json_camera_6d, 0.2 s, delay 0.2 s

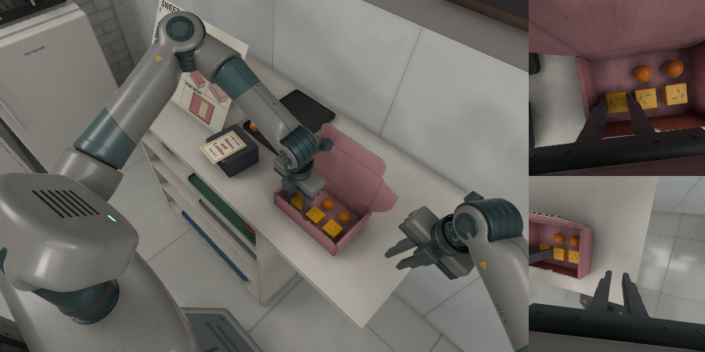R 292 181 744, -18 42 89, 66 72 -21, 22. L 98 68 936, 11 50 86, 69 59 -43, 40. Camera 819, 0 -59 -80
{"right": {"position": [0.292, 0.181, 0.744], "rotation": [0.728, -0.553, 0.406, 0.663, 0.719, -0.210], "gripper": 0.022}, "left": {"position": [0.098, 0.068, 0.936], "rotation": [0.716, -0.639, 0.281, 0.689, 0.586, -0.427], "gripper": 0.040}}

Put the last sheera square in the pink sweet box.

{"right": {"position": [0.292, 0.181, 0.744], "rotation": [0.728, -0.553, 0.406, 0.663, 0.718, -0.211], "gripper": 0.022}, "left": {"position": [0.098, 0.068, 0.936], "rotation": [0.715, -0.642, 0.277, 0.689, 0.583, -0.431], "gripper": 0.055}}
